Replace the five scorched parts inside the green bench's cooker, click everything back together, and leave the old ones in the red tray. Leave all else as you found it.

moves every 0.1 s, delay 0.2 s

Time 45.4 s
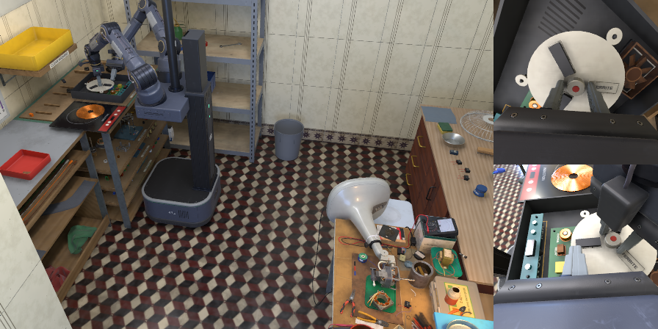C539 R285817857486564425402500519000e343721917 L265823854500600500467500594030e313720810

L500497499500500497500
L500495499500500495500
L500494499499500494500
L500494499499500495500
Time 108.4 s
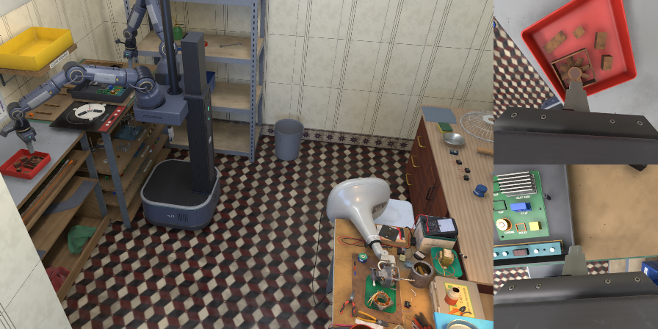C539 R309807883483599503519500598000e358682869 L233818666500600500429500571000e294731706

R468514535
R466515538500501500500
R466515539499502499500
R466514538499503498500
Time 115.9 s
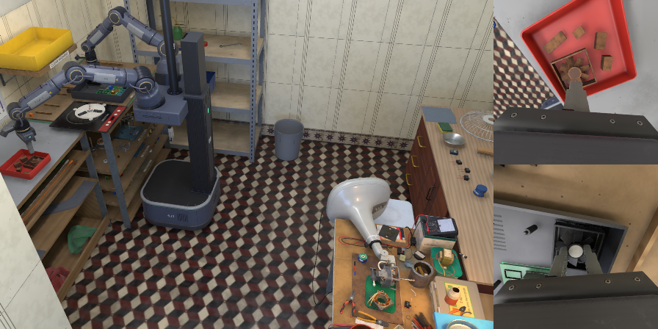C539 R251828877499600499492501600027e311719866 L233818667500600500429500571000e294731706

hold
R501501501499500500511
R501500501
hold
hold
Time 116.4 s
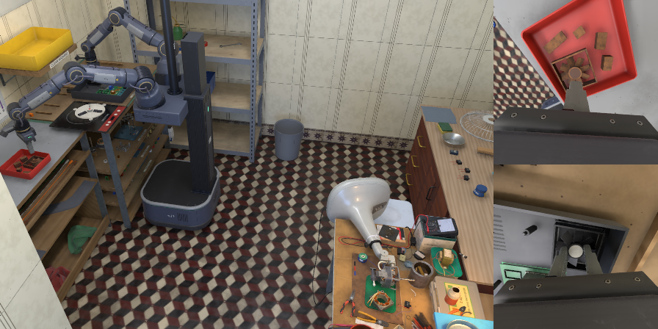C539 R251828877499600499493501600027e311719866 L233818666500600500429500571000e294731706

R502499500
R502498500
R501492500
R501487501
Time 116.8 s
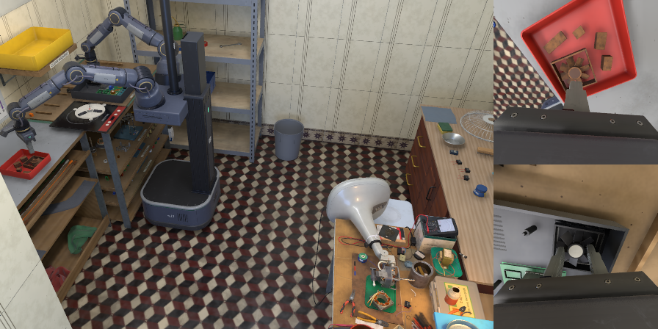C539 R251828877499600498493502600038e311719866 L233818667500600500429500571000e294731706

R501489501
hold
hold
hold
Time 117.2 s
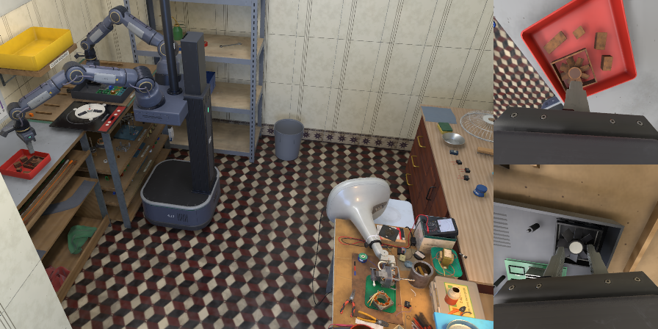C539 R251824877499600498493502600038e312717866 L233818666500600500429500571000e294731706

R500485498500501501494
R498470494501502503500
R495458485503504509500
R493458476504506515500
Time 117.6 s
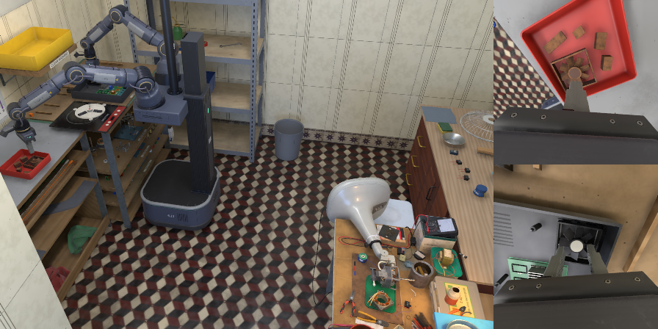C539 R251819876498600498494501600038e314713865 L233818667500600500429500571000e294731706

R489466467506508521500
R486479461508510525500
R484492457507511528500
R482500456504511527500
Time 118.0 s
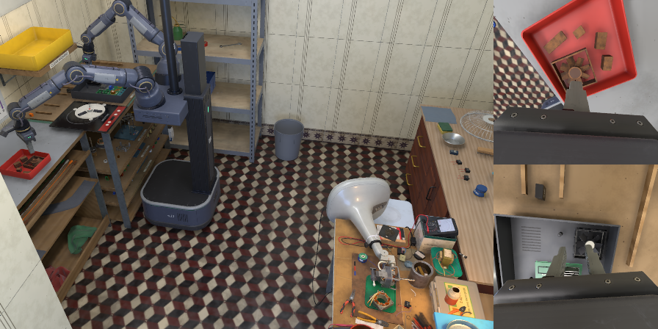C539 R246805864472596508506493600032e323700853 L233818666500600500429500571000e294731706

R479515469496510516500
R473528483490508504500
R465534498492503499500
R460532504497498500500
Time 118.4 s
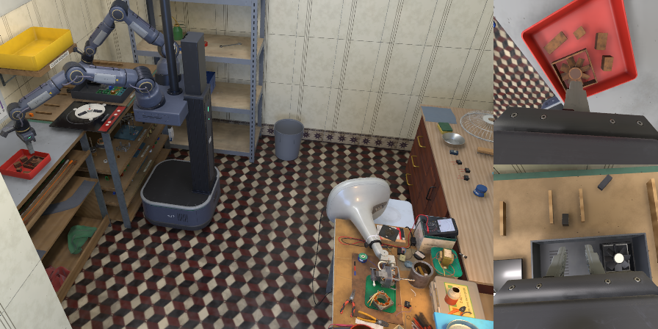C539 R237811850452587512521498598032e320704837 L233818666500600500429500571000e294731707

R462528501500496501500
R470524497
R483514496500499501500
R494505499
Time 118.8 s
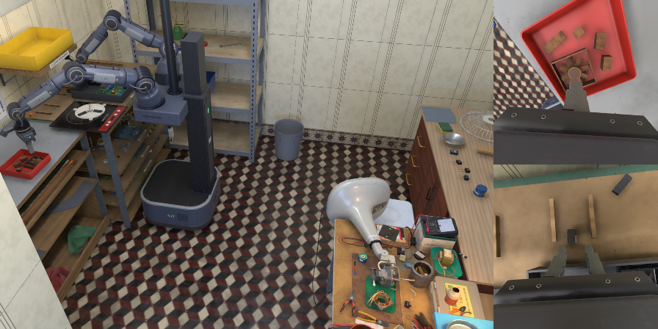C539 R222823850452587509519500598032e308719840 L233818666500600500429500571000e294730707

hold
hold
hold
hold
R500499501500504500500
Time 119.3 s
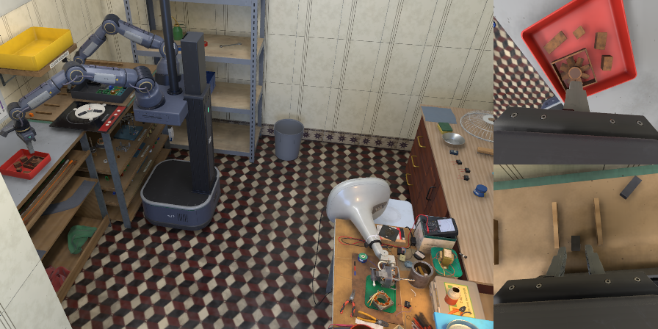C539 R220824849451587509518500598032e307721840 L233818666500600500429500571000e294730707

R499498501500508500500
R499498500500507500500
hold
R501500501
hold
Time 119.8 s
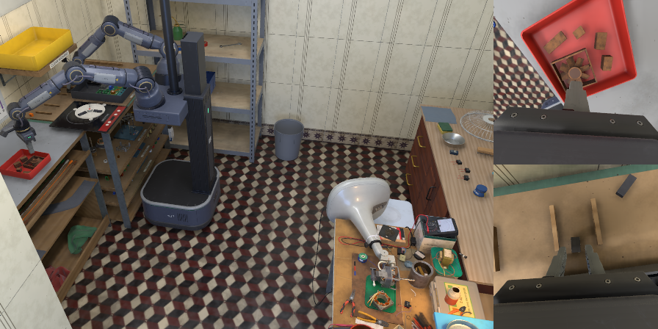C539 R219824849452587513526500597032e307722836 L233818666500600500429500571000e294730707

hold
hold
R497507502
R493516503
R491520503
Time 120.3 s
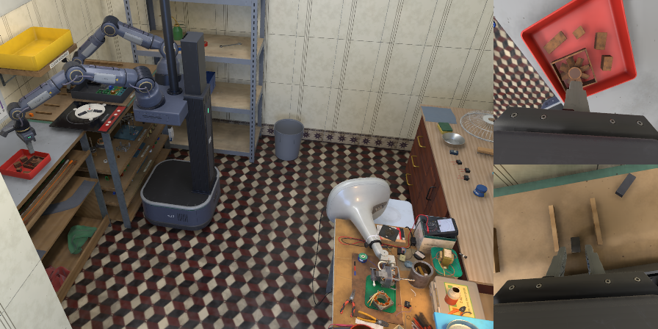C539 R218826850452587513526500597032e307723836 L233818666500600500429500571000e294730707

R492517502500500501500
R496509502
hold
hold
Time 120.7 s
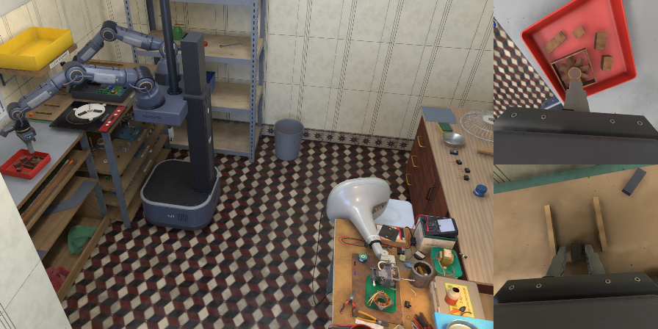C539 R215832850451586513526500596032e303730837 L233818666500600500429500571000e294730707

hold
hold
R501499500500500500468
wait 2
R501499501
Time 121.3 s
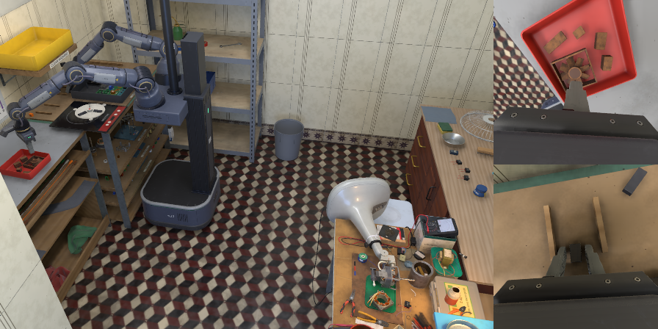C539 R215832850452586513526500596024e303730837 L233818666500600500429500571000e294730707

hold
hold
R502497501
R505488499501499501500
R509476497502498502500
